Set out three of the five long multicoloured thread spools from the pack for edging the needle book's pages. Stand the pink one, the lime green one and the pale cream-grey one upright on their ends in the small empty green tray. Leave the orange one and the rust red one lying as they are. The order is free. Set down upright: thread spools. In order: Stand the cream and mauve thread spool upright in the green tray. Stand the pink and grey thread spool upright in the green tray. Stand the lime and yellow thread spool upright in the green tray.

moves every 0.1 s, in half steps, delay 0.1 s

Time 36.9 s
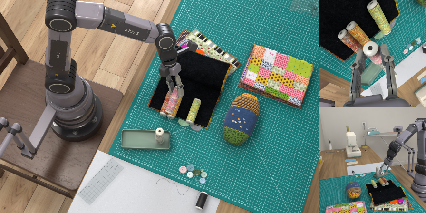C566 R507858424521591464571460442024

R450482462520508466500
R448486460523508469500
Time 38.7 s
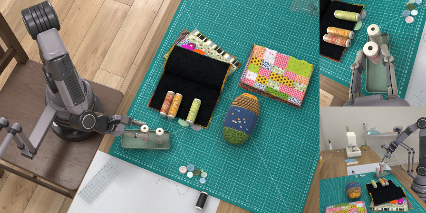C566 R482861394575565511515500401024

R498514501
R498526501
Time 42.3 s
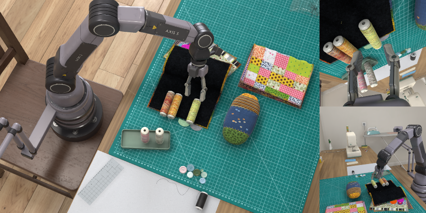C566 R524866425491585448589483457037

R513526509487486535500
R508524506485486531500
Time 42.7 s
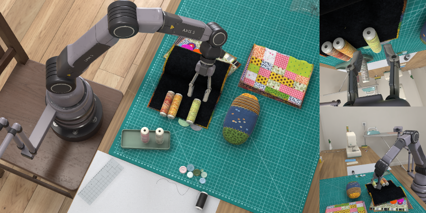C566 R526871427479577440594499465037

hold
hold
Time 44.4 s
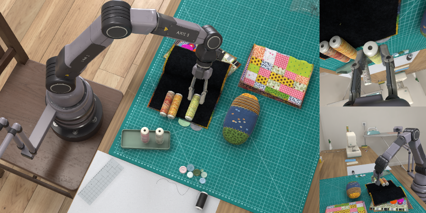C566 R524867424487582445591488460024

R474438488512512466500
R467442486512512466500
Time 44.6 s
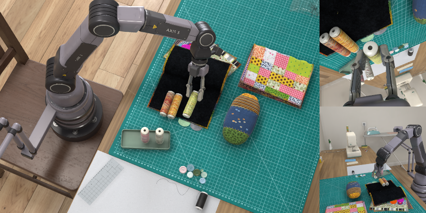C566 R522859423494586449587479455024

R465448485512512468500
R462452483513510465500
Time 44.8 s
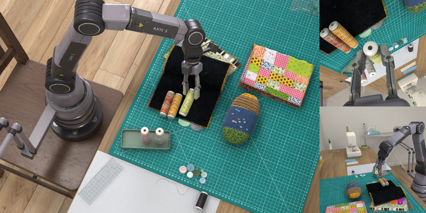C566 R519853421503588453581471450024

R460456482513510465500
R455460479514510467500
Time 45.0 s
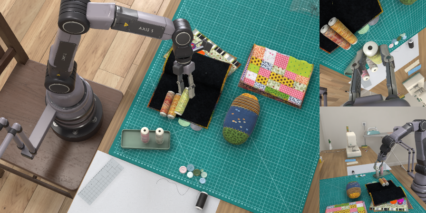C566 R514847419515590458574462444024

R450466476514510467500
R446470475516510467500
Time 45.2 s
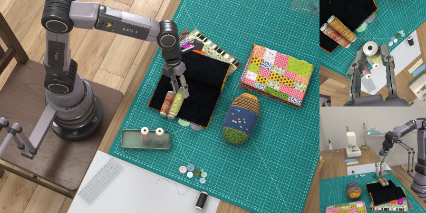C566 R510844417522590461568458440024

R443476474518508468500
R443482472521508470500
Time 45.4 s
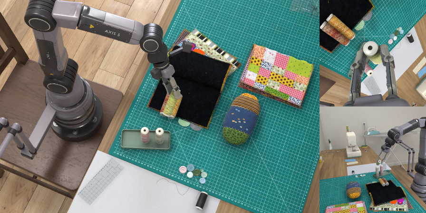C566 R504840414532588466560453435024

R440486470521510472500
R438492469522510473500
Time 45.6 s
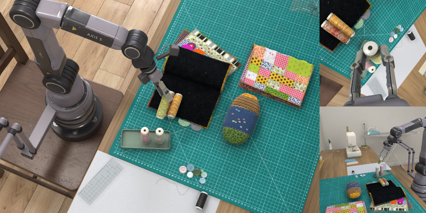C566 R498839411541587472553452430024

R436500470524510475500
R438508469527510476500
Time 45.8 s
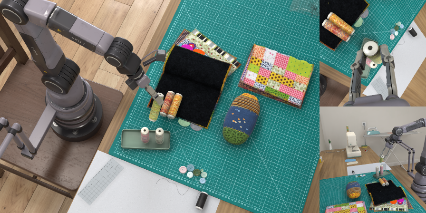C566 R492838408548585477546453424024

R442514468529510478500
R446522469530512480500
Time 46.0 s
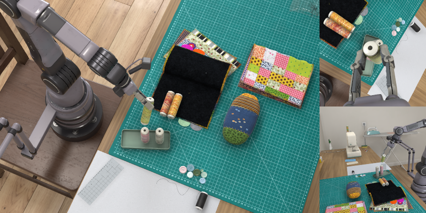C566 R485838405555582483539458418024

R451528472530512482500
R458534474531514483500
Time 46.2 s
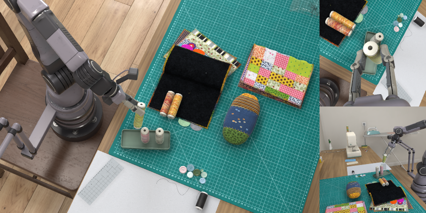C566 R479841401560579490532464412024

R465542476531514485500
R474550480530516488500
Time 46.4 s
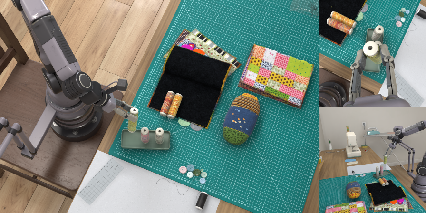C566 R474844399565576496526473407024

R483556482530518488500
R496562486529518486500
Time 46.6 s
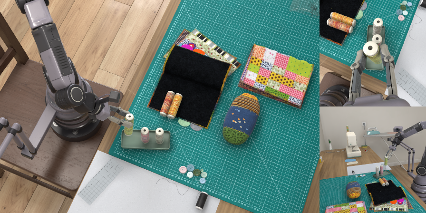C566 R471849396568573501519483403024

R504562491527518486500
R505540495516512491500
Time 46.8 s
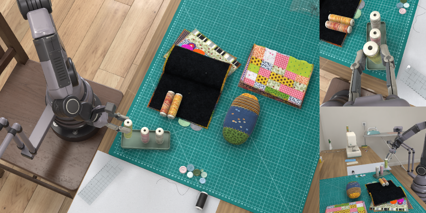C566 R470856395572569504512493401024

R501516498
hold
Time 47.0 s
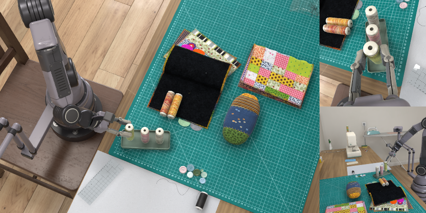C566 R471861394575566505507500400024

hold
R501512502502500499500
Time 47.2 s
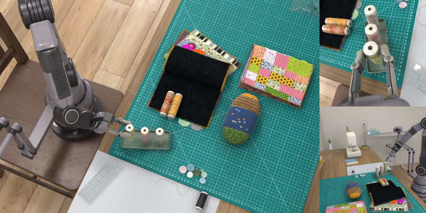C566 R471861394575566505506500400024

R500526500504500499500
R500526500
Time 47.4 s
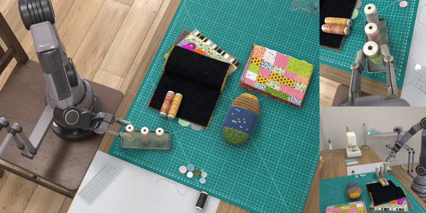C566 R471863395575566505506501400024

R500516500
R500508500
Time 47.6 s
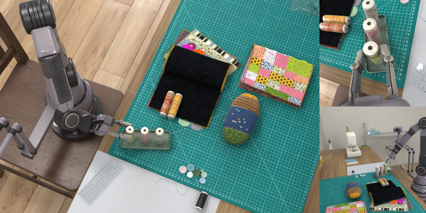C566 R471865395575565506506502400024

hold
hold
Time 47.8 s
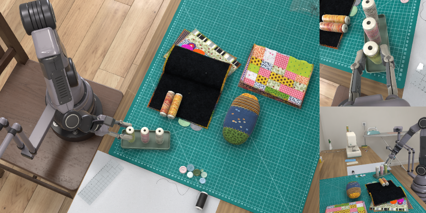C566 R471866394576565506507502400024

R500502500500500500513
hold
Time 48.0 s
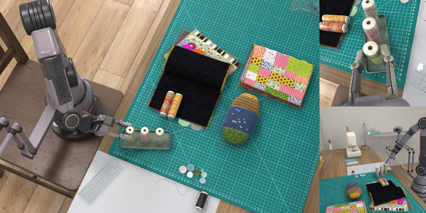C566 R471866394576565506507502400024

hold
hold
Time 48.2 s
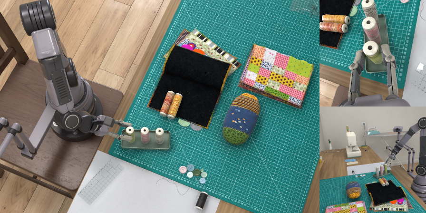C566 R471866394576565506507502400031

hold
hold
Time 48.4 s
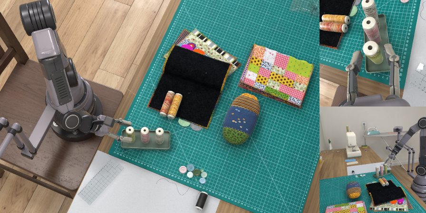C566 R471866394576565506507502400037

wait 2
R494474500
R488448501500500500515
R485434504
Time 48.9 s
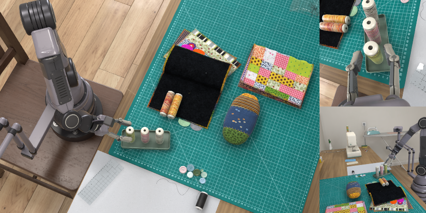C566 R470864394576565506507502400037

R484432509500498500540
R483428515500498500538
